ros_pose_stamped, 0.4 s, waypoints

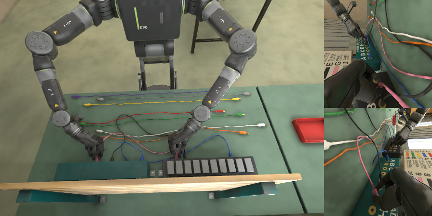R 640 -276 62, 72 1 -69, -1 100 1, 2, tips 15 34 124, 16 57 125, 7 45 62, -10 43 56, -22 42 51. L 643 84 59, 72 -4 -70, 3 100 -2, 0, tips 10 -35 123, 17 -56 124, 7 -45 63, -10 -43 56, -22 -42 51. Base. Camera 832 32 809, -50 -1 -87, 4 100 -3
right_pose: {position: {x: 0.6397, y: -0.2759, z: 0.0624}, orientation: {x: -0.001, y: 0.920, z: 0.008, w: 0.391}}
right_gripper: {position: 0.0023}
right_thumb: {thumb_x: 0.0149, thumb_y: 0.0337, thumb_z: 0.1239}
right_index: {index_x: 0.0159, index_y: 0.0574, index_z: 0.1252}
right_middle: {middle_x: 0.0068, middle_y: 0.0447, middle_z: 0.0624}
right_ring: {ring_x: -0.0099, ring_y: 0.0428, ring_z: 0.0558}
right_little: {little_x: -0.0218, little_y: 0.0417, little_z: 0.0507}
left_pose: {position: {x: 0.6432, y: 0.0839, z: 0.0588}, orientation: {x: 0.010, y: 0.921, z: -0.016, w: 0.389}}
left_gripper: {position: 0.0004}
left_thumb: {thumb_x: 0.0101, thumb_y: -0.0349, thumb_z: 0.1233}
left_index: {index_x: 0.0174, index_y: -0.0559, index_z: 0.1244}
left_middle: {middle_x: 0.0068, middle_y: -0.0446, middle_z: 0.0628}
left_ring: {ring_x: -0.0097, ring_y: -0.0428, ring_z: 0.0562}
left_little: {little_x: -0.0217, little_y: -0.0415, little_z: 0.0513}
base: {forward: 0.0000, left: 0.0000, turn_left: 0.000}

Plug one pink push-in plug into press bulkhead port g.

right_pose: {position: {x: 0.6433, y: -0.2761, z: 0.0621}, orientation: {x: -0.001, y: 0.920, z: 0.007, w: 0.391}}
right_gripper: {position: 0.0000}
right_thumb: {thumb_x: 0.0154, thumb_y: 0.0437, thumb_z: 0.1209}
right_index: {index_x: 0.0173, index_y: 0.0481, index_z: 0.1221}
right_middle: {middle_x: 0.0068, middle_y: 0.0447, middle_z: 0.0623}
right_ring: {ring_x: -0.0103, ring_y: 0.0422, ring_z: 0.0559}
right_little: {little_x: -0.0215, little_y: 0.0417, little_z: 0.0506}
left_pose: {position: {x: 0.6472, y: 0.0859, z: 0.0609}, orientation: {x: 0.009, y: 0.920, z: -0.015, w: 0.391}}
left_gripper: {position: 0.0000}
left_thumb: {thumb_x: 0.0213, thumb_y: -0.0489, thumb_z: 0.1187}
left_index: {index_x: 0.0181, index_y: -0.0429, index_z: 0.1187}
left_ring: {ring_x: -0.0107, ring_y: -0.0438, ring_z: 0.0553}
left_little: {little_x: -0.0210, little_y: -0.0408, little_z: 0.0514}
base: {forward: 0.0001, left: 0.0000, turn_left: 0.000}
